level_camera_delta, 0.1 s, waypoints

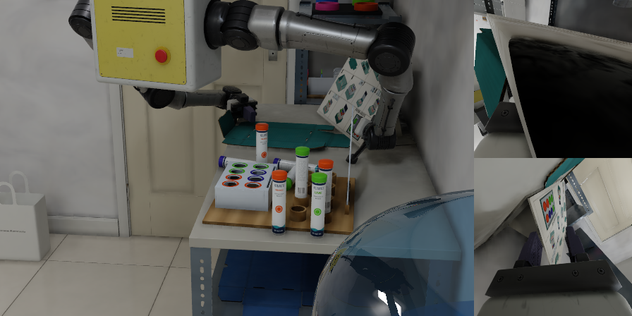R 391 594 1922, -5 15 99, -89 -46 3, 44. L 47 621 2159, 43 13 -89, 90 -1 43, 0. Base. Camera 1528, 0 34 94, 100 0 0

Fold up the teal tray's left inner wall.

R515509520499502502499 L500500501 B500500500
